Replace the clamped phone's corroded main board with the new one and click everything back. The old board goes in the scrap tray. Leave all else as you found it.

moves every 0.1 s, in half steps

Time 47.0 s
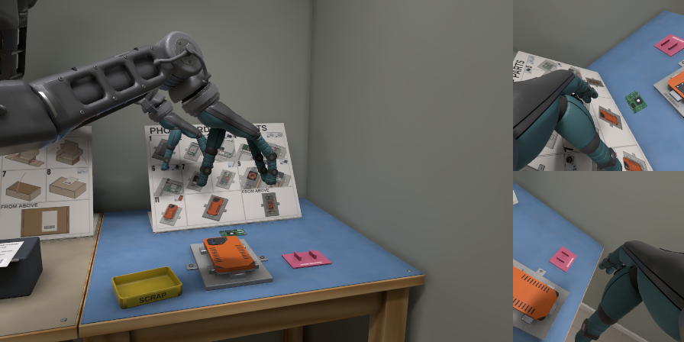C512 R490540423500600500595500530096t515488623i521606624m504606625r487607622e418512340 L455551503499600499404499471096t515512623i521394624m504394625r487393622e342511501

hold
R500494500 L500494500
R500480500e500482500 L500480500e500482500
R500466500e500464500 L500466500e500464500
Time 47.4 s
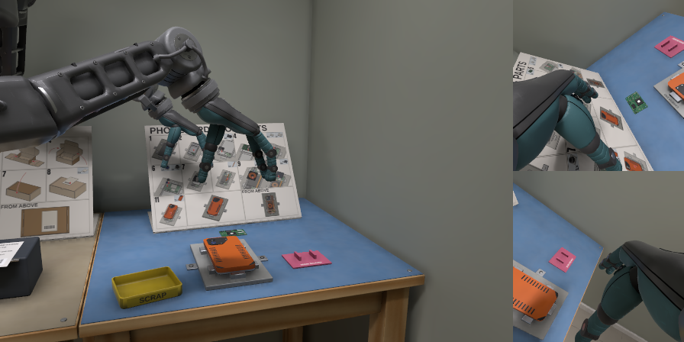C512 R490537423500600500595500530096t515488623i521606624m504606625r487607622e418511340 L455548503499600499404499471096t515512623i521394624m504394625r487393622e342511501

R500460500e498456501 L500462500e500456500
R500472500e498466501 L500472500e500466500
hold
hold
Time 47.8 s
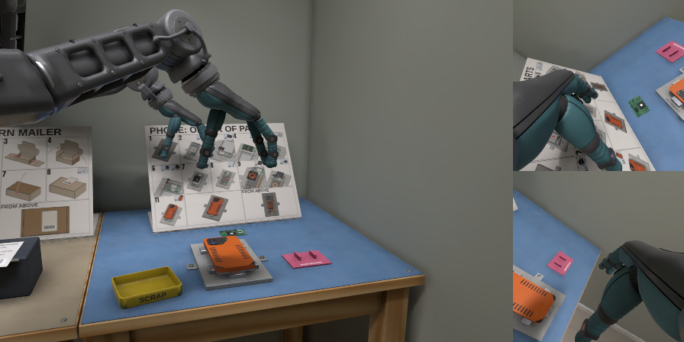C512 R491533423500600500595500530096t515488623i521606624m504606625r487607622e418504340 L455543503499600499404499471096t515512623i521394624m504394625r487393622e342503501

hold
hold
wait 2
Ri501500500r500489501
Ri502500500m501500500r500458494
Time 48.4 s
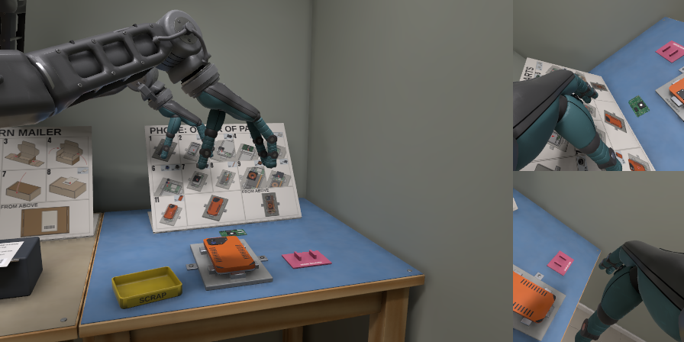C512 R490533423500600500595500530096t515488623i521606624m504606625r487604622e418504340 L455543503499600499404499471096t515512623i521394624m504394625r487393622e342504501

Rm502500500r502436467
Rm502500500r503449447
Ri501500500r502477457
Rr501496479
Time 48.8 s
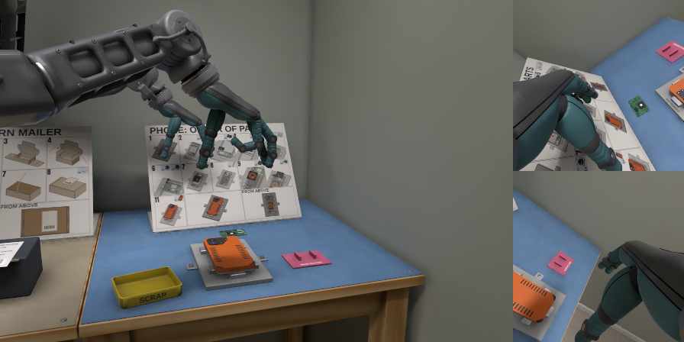C512 R490533423500600500595500530096t515488623i523606624m506606625r490540575e418504340 L455543503499600499404499471096t515512623i521394624m504394625r487393622e342504501

Rr500499493
Rr500500495
R499508507r500501496 L500486500
R495522519t500501500i500499500m500499500 L500466500
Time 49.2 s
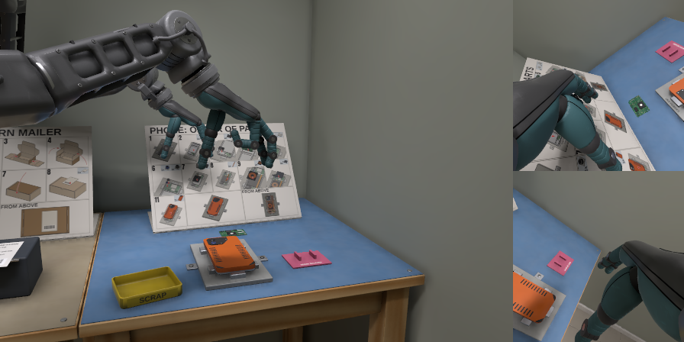C512 R490533423500600500595500530096t515488623i524605624m506606625r490540567e418504340 L455543503499600499404499471096t515512623i521394624m504394625r487393622e342504501

R488542539 L500440500
R482562557i500499501 L498418501
R480576568t500502501m500498500 L500404500
R479584575t500502501i500498501m500497500 L500400500
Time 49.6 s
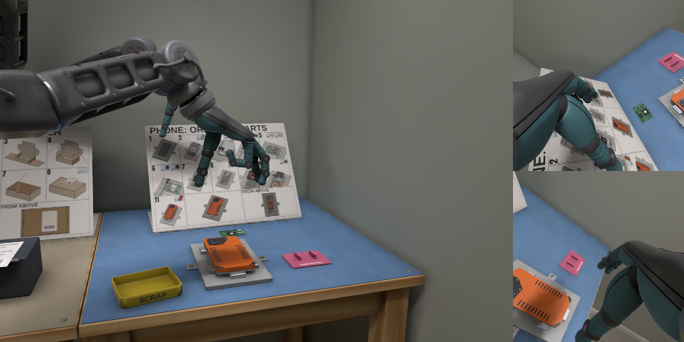C512 R487545433500600500595500530096t515489623i524604625m506605625r490540566e416507348 L455527503500600499404500471096t515512623i521394624m504394625r487393622e345504503

R479586575t500502501 L500414500
R479590571t500502501i500498501e513504549 L500434500
R483586554t500504501m500499500e537496528 L500460500
R492580533t500510502i500496501m500496500r500500498e543494515 L501482497
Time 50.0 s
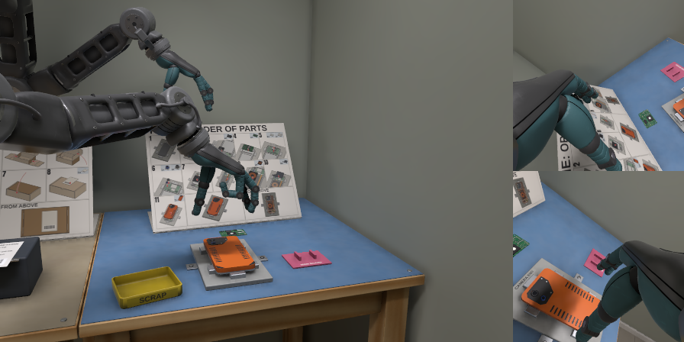C512 R483563448500600500595500530095t515492624i524602626m506603625r490540566e418508358 L455513503500600500404499471096t515512623i521394624m504394625r487393622e351505505

R496566517t500505501i501500500m500498500r500500499e525496514 L499496498
R495548509t500511502i500497501m500494501r500500498
R497526503t500495499i500503499m500501500r500500501
hold
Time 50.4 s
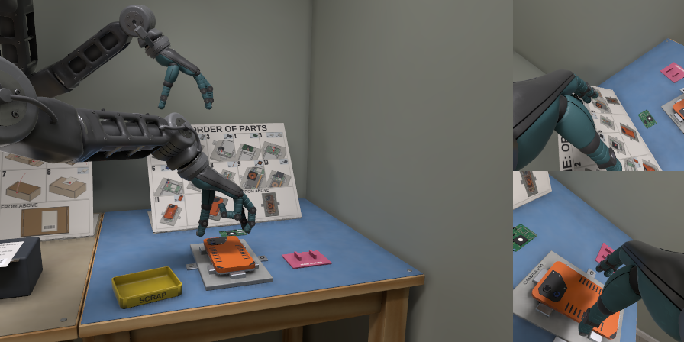C512 R483573450501600500595500530082t515501626i524598627m506598626r490540565e421508360 L454512503499600500404499471096t515512623i521394624m504394625r487393622e352505506

hold
R500498500501502502500
R500500500
R500500500500500500500
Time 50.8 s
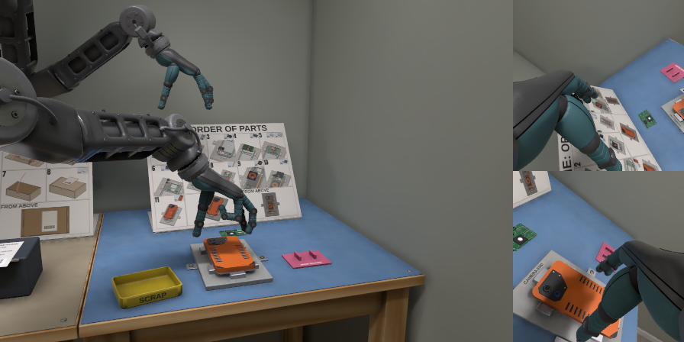C512 R483574450500600500596500529091t515493624i523598627m506601625r490540566e421508361 L455513503499600499404499471096t515512623i521394624m504394625r487393622e352505506

hold
R497500499 B501500500
R496500500 B502500500
R495500498 B503500500
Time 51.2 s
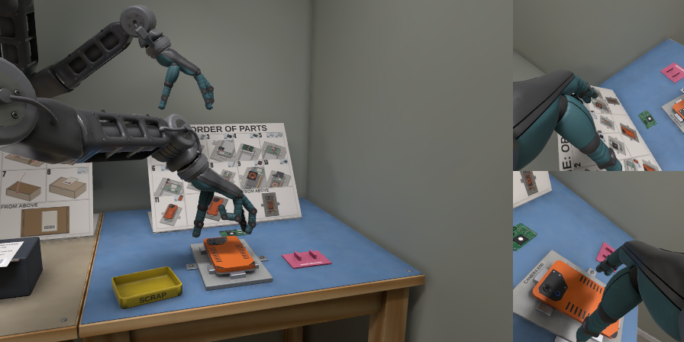C512 R483573450500600500596500529092t515493624i523598627m506601625r490540566e421508360 L455513503499600499404499471096t515512623i521394624m504394625r487393622e352505506

R493500499 B504500500
R490500497 B505500500
R488500498 B506500500
R488500496 B506500500
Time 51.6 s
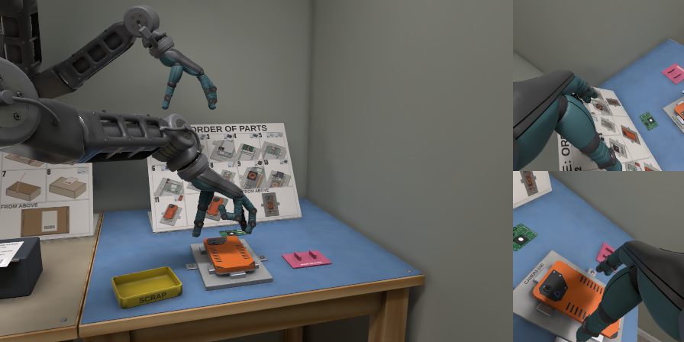C512 R482574450500600500596500529092t515493624i523598627m506601625r490540566e422508360 L457513504499600499404499471096t515512623i521394624m504394625r487393622e354505506

R487500494 B507500500
R484500493 B508500500
R483500494 B509500500
R481500495 B510500500
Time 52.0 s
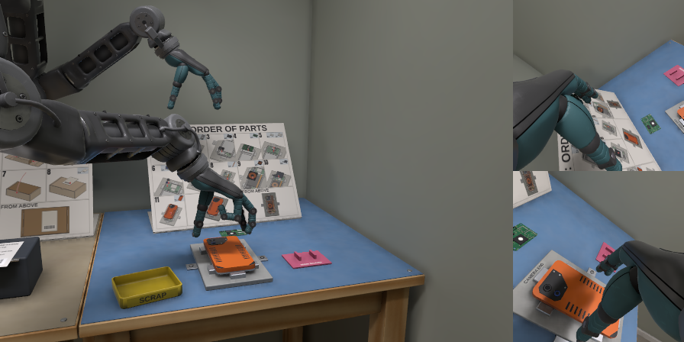C512 R482574450500600500596500529092t515493624i523598627m506601625r490540566e423508359 L460513505499600499404499471096t515512623i521394624m504394625r487393622e357505507

R478500494 B511500500
R478500494 B512500500
R477500492 B512500500
R475500493 B513500500
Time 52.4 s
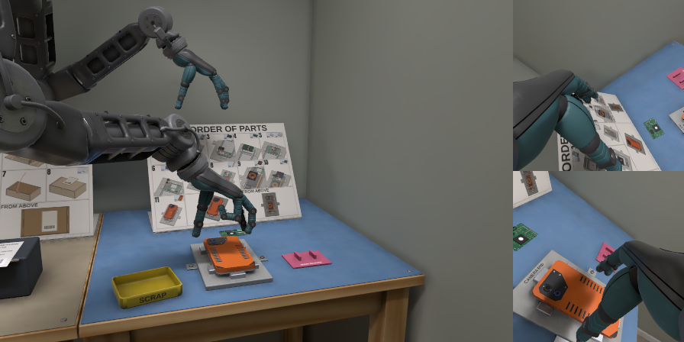C512 R482573450500600500596500530092t515493624i523598627m506601625r490540566e424508359 L465513506499600499404499471096t515512623i521394624m504394625r487393622e361505509

R473500492 B514500500
R473500492 B514500500
R473498492e490500485 B515500500
R468500491e490500485 B515500500
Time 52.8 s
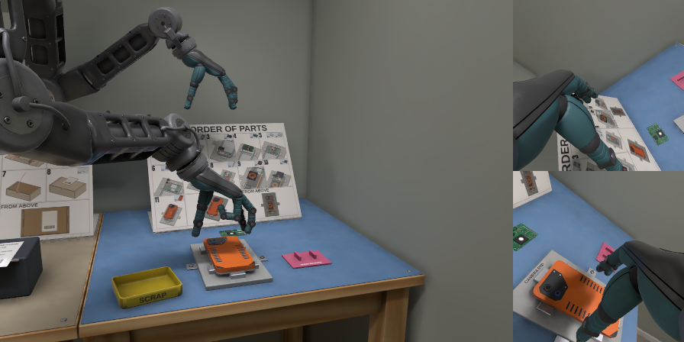C512 R482573450500600500596500529092t515493624i523599627m506601625r490540566e427508358 L470513508499600499404499471096t515512623i521394624m504394625r487393622e367505510

R468500491 B516500500
R468500491 B516500500
R468502489 B517499501
R468500489 B517499501
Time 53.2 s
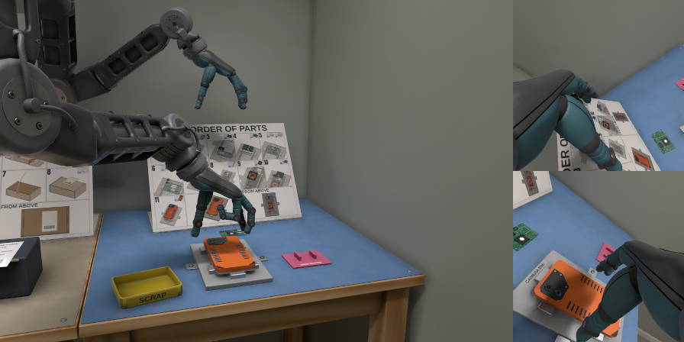C512 R482573450500600500596500530092t515493624i523599627m506601625r490540566e430508356 L477513510499600499404499471096t515512623i521394624m504394625r487393622e373505512

R467500487 B518500500
R464500491 B518501500
R464500491 B518500500
R466500490 B518499500
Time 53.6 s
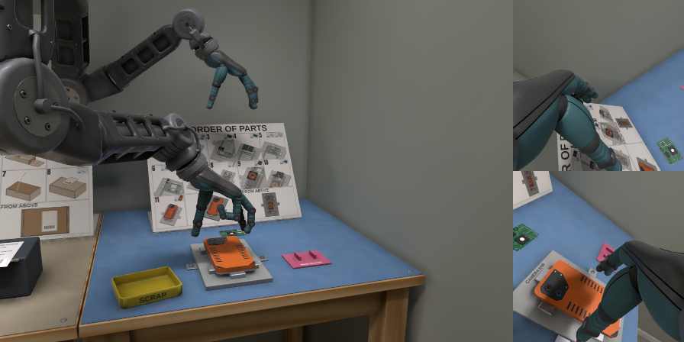C512 R482573450500600500596500530092t515493624i523599626m506601625r490540566e433508356 L484512512499600499404499471096t515512623i521394624m504394625r487393622e380505514

R465500488 B518500500
R466500490 B518500500
R462500492e487494484 B519500500
R464500486 B519500500
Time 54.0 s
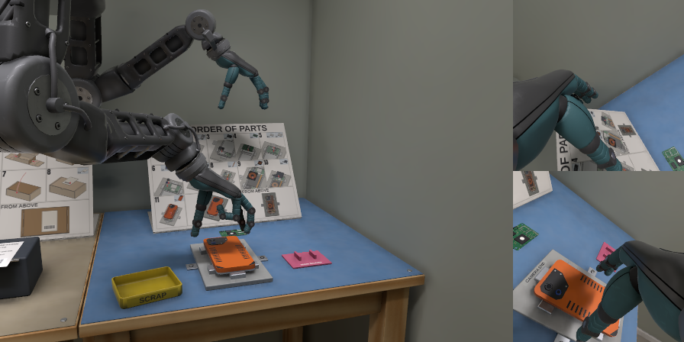C512 R482573450500600500596500530092t515493624i523599626m506601625r490540566e436507355 L491513514499600499404499471096t515512623i521394624m504394625r487393622e388505516

R466500490 B518500500
R464500491 B518500500
R462500487 B518500500
R466500490 B518500500
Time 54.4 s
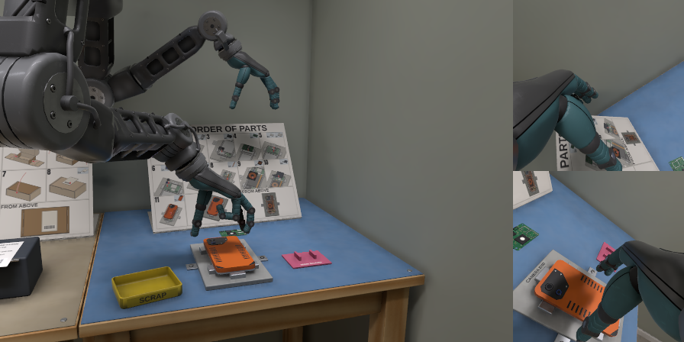C512 R482573450500600500596500530092t515493624i523599626m506601625r490540566e439506354 L499513516499600499404499471096t515512623i521394624m504394625r487393622e395505519

R468500489i500502499 B517500500
R466500490 B517500500
R468500489 B517499500
R470500490 B517500500
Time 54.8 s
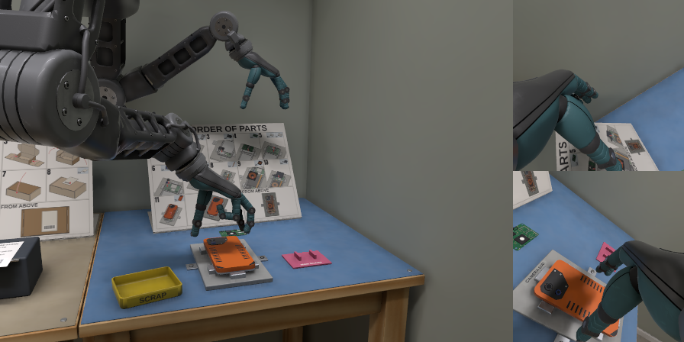C512 R482573450500600500596500529091t515493624i523597627m506601625r490540566e442504354 L505513518499600499404499471096t515512623i521394624m504394625r487393622e401505521

R470500490 B516500500
R467500494 L499500503 B515500500
R470500489e492496490 B515500500
R472500490 B514500501
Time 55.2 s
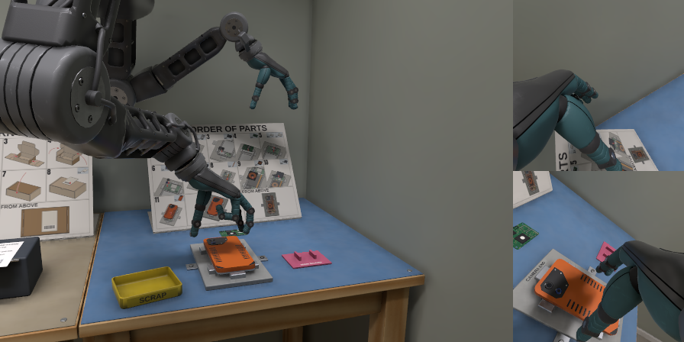C512 R481573450500600500596500530091t515493624i523597627m506601625r490540566e446503354 L511513520499600499404499471096t515512623i521394624m504394625r487393622e408505523

R476500494 B514500501
R475500493 B513500500
R475500493 B512500500
R478500494 B511500500
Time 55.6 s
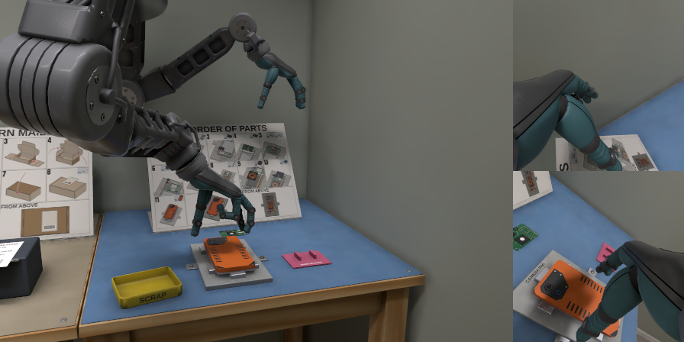C512 R482573450500600500595500530091t515493624i523597627m506601625r490540566e449502354 L516513522499600499404499470096t515512623i521394624m504394625r487393622e413505524

R478500494 B511500500
R481500495 B510499500
R483500494 B509500500
R482502492 B508500500
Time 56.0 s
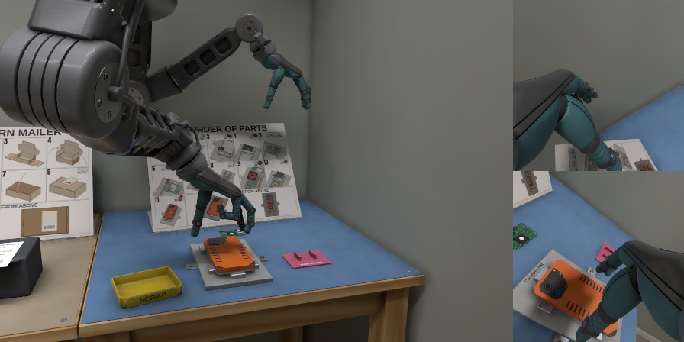C512 R482573450500600500596500530091t515493624i523597627m506601625r490540566e451501354 L520513523499600499404499471096t515512623i521394624m504394625r487393622e417505525

R484500498 B508500500
R489500494 B507500500
R490500496 B506500500
R488500498 B505500500
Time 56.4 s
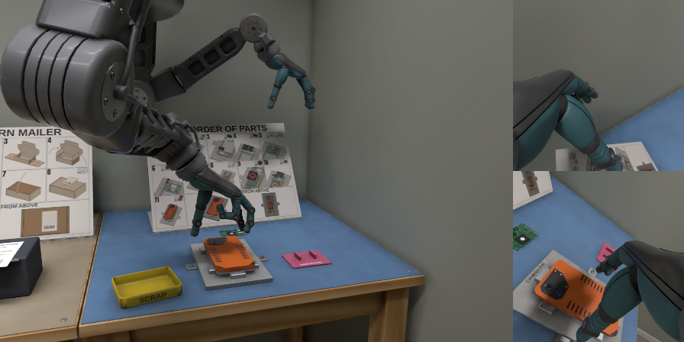C512 R482573450500600500595500530091t515493624i523597627m506601625r490540566e452501354 L523513524499600499404499470096t515512623i521394624m504394625r487393622e419505526

R492500497 B504500500
hold
R497500499 B501500500
hold
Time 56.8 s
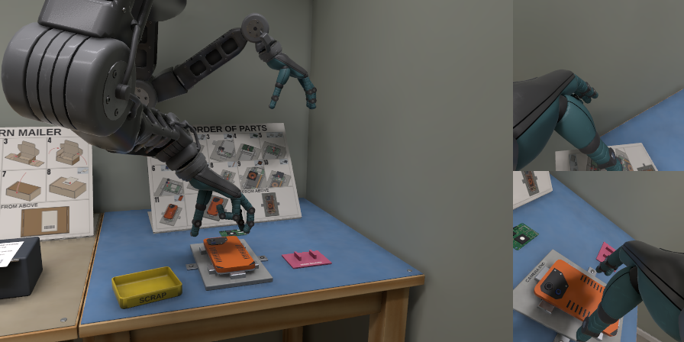C512 R481573450500600500596500530091t515493624i523597627m506601625r490540566e453500354 L523513524499600499404499471096t515512623i521394624m504394625r487393622e421505527

hold
hold
hold
hold
R500500500 E489501
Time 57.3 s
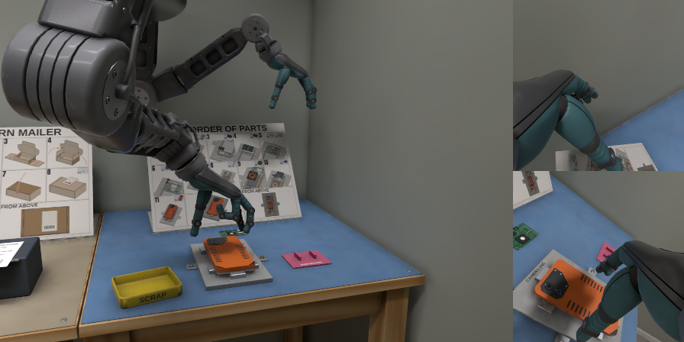C512 R481573450500600500595500530091t515493624i523597627m506601625r490540566e453500354 L523513524499600499404499470096t515512623i521394624m504394625r487393622e421505527

E464503
E429506
E395509
E372511
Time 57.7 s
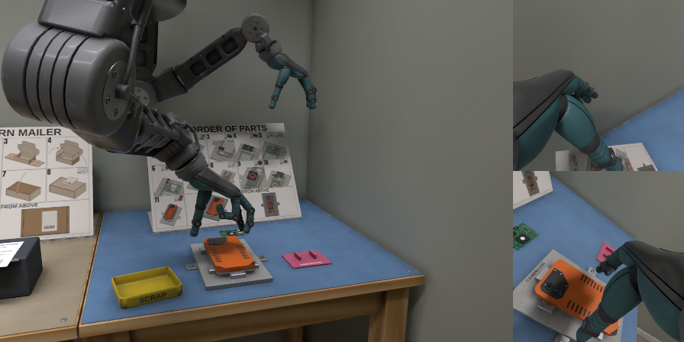C512 R481573450500600500595500530091t515493624i523597627m506601625r490540566e453500354 L524513524499600499404499470096t515512623i521394624m504394625r487393622e421505527

E363512
E372511
E395509
E431506
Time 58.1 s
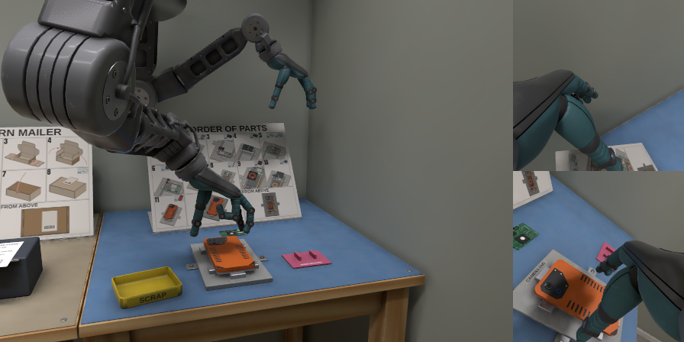C512 R481573450500600500595500530091t515493624i523597627m506601625r490540566e453500354 L524513524499600499404499470096t515512623i521394624m504394625r487393622e421505527

hold
hold
hold
hold
hold
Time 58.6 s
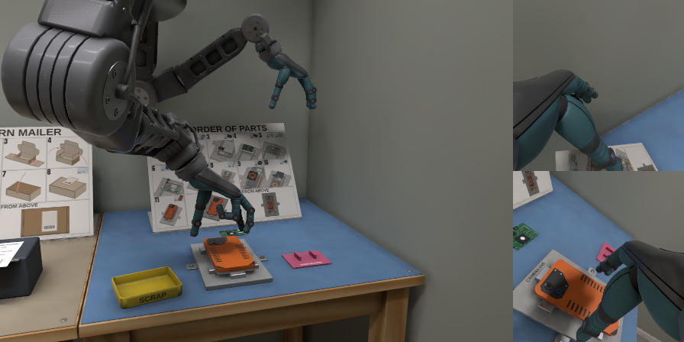C512 R481573450500600500595500530091t515493624i523597627m506601625r490540566e453500354 L524513524499600499404499470096t515512623i521394624m504394625r487393622e421505527

hold
R503510503
R509520505
R512524508
R510524507
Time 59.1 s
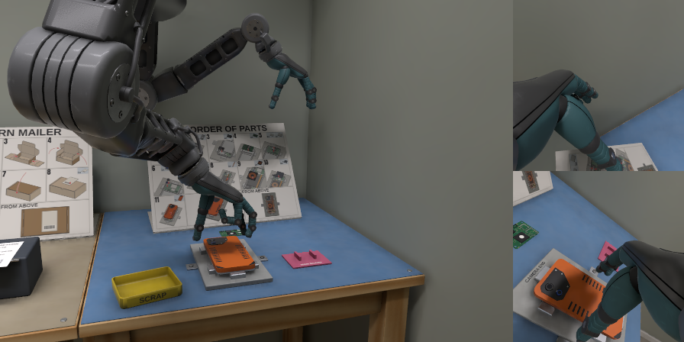C512 R483577451500600500595500530091t515493624i523597627m506601625r490540566e454501355 L524513524499600499404499470096t515512623i521394624m504394625r487393622e421505527

R508524507
R509524505
R507520504
R502516501
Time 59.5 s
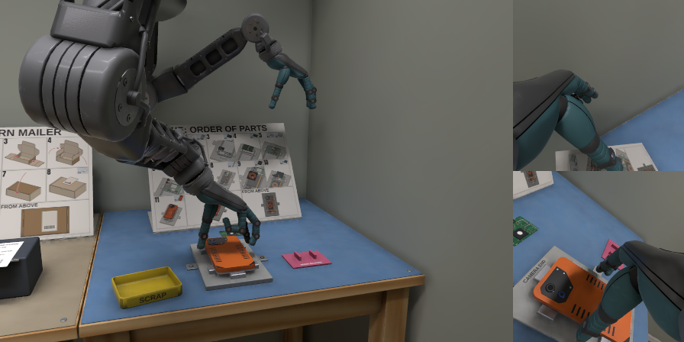C512 R485581452500600500596500530091t515493624i523597627m506601625r490540566e454502358 L524513524499600500404499470096t515512623i521394624m504394625r487393622e421505527

R498514499
R498514499
R500514500
R500514500
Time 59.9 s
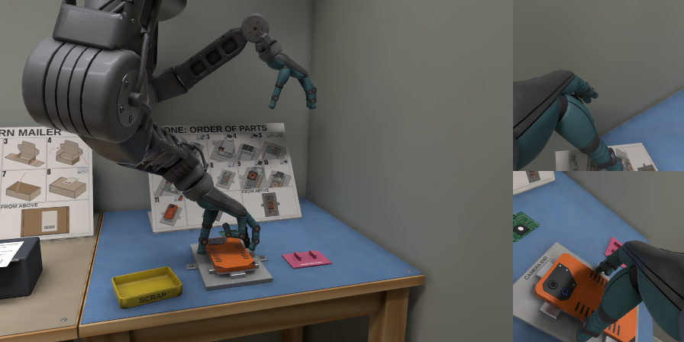C512 R485584452500600500596500530091t515493624i523597627m506601625r490540566e455503359 L524513524499600499404499470096t515512623i521394624m504394625r487393622e421505527

R500512500
hold
hold
hold
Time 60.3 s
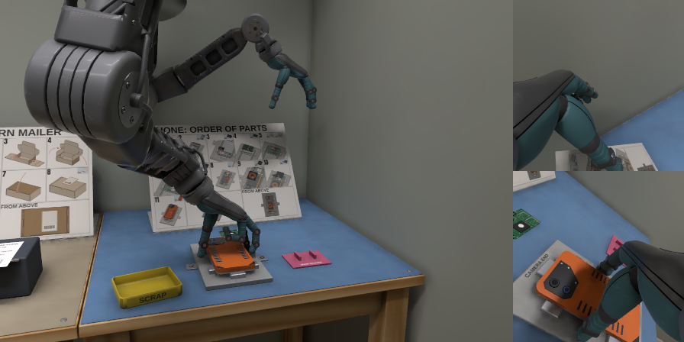C512 R485586452500600500595500530091t515493624i523597627m506601625r490540566e455503359 L524513524499600499404499470096t515512623i521394624m504394625r487393622e421505527

R500502500t500511500i500495499m500488500
hold
R500500500t500510500m500489500
Rt500500501i500504499m500498500
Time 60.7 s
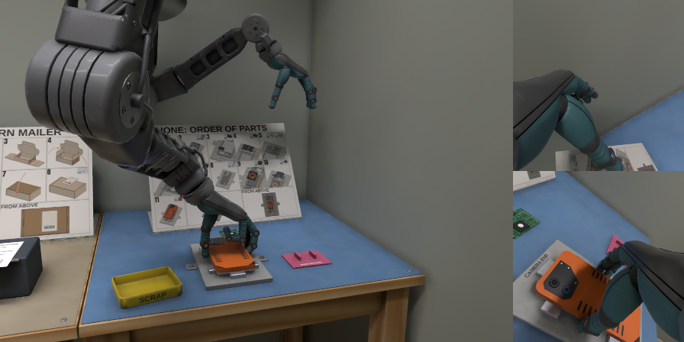C512 R485586452500600500595500530076t515501625i523593626m506592625r490540566e455503359 L524513524499600499404499470096t515512623i521394624m504394625r487393622e421505527

Rt501522501i500494502m500489499r500500498
Rt502544495i499482502m500478497r500500497
Rt504555488i499474501m500472495
Rt504552488m500471494r500500497
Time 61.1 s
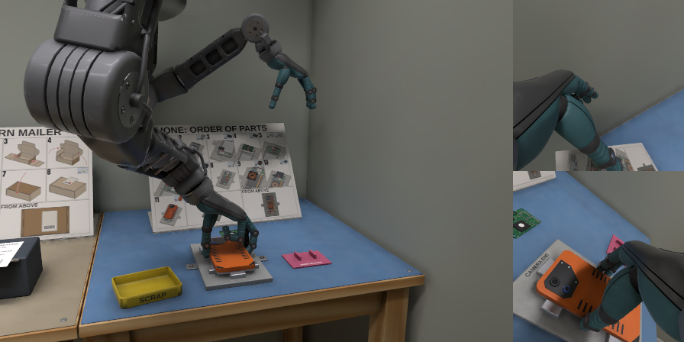C512 R484586452500600500595500530072t515505626i523593627m506593625r490540563e455503359 L523513524499600499404499471096t515512623i521394624m504394625r487393622e421505527

R502498501t504552487i499475499m499470494r500500497
R502496501
R502492501r500500497
R502488501
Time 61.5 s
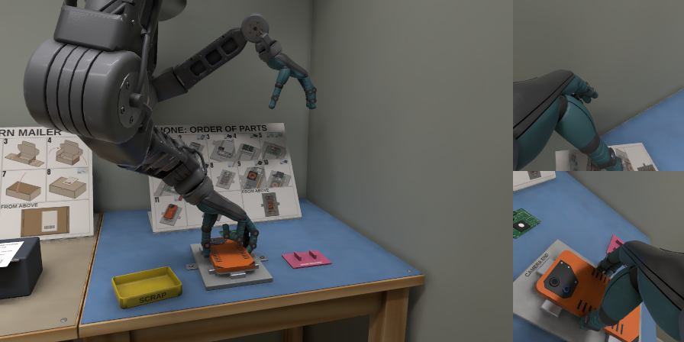C512 R484586452500600500595500530072t516505626i524592627m506592625r490540560e455503359 L523513524499600499404499470096t515512623i521394624m504394625r487393622e421505527

R502486501
R501482503r500501498
R500486500
R498488499
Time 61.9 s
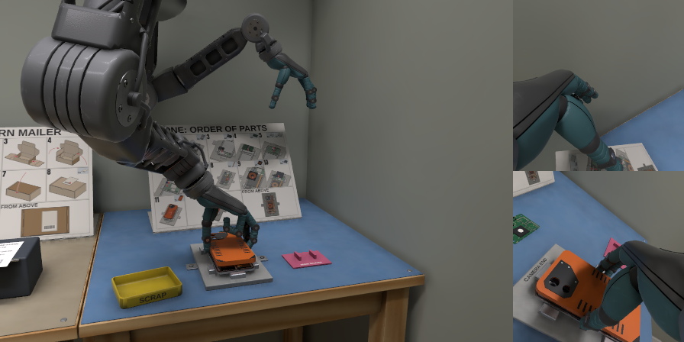C512 R485583452500600500595500530072t516505626i524592627m506592625r490541557e454503358 L524513524499600499404499470096t515512623i521394624m504394625r487393622e421505527

R499488497r500501498
R500486500
R500490500
hold
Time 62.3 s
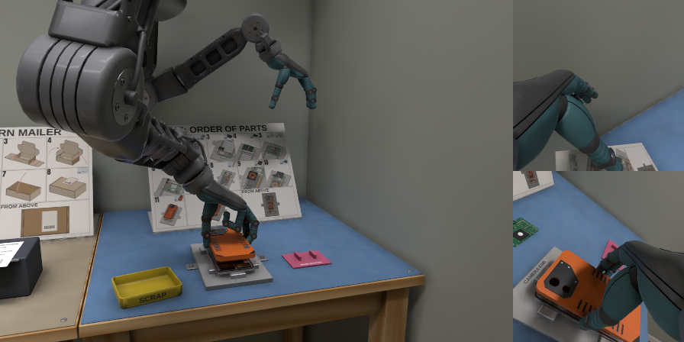C512 R484580452500600500595500530072t516505626i524592627m506592625r490542556e454502357 L523513524499600499404499470096t515512623i521394624m504394625r487393622e421505527

hold
hold
R508494507500490500500t502544492i498480501m500475496r500501500
R518490516500478500500t501535495i499485501m500480497e533504494
R532490527500470500500t500527498i499489501m500484498e549508496
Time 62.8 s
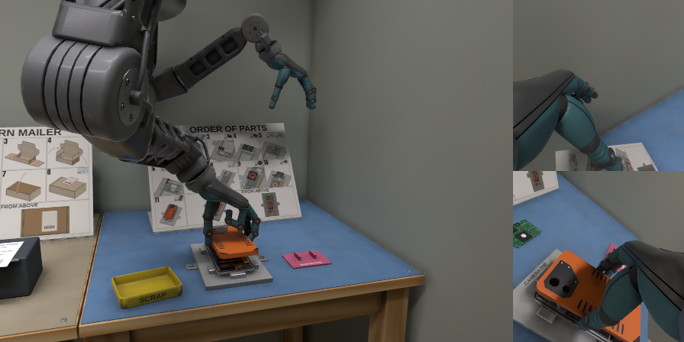C512 R486579453500600500593500536072t516505626i523593627m506593625r490543556e457503357 L523513524499600499404499470096t515512623i521394624m504394625r487393622e421505527

R537496535500466500500t500522499i500491501m500486499
R540498540500462500500t499520499i500492501m500487499
R540500540500462500500t499518500i500494501
R541500538502462501500t499517500i500495500m500488499
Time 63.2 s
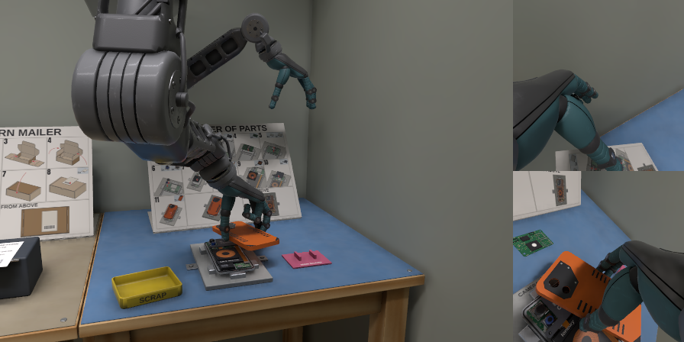C512 R494579461501600500581500559074t515504625i523593627m506592625r490543556e468505358 L523513524499600500404499470096t515512623i521394624m504394625r487393622e421505527

R541500538501462503500t500516500m500489499
R543500538499462502500t500515500i499496500
R542500540500462500500i499497500
R540500540502462501500t500514500m500490499
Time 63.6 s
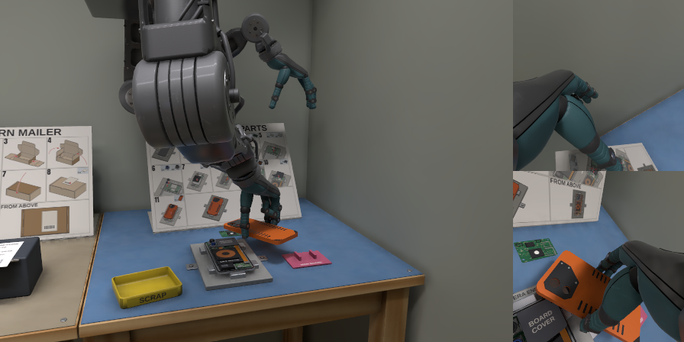C512 R502579469500600500562500579074t514503625i523593626m506592625r490543556e482505362 L524513524499600500404499470096t515512623i521394624m504394625r487393622e421505527

R541500538502464501500
R543500536500464500500i500497501
R540500540500462500500e586484533
R540506540502462501500t501513501e587478537
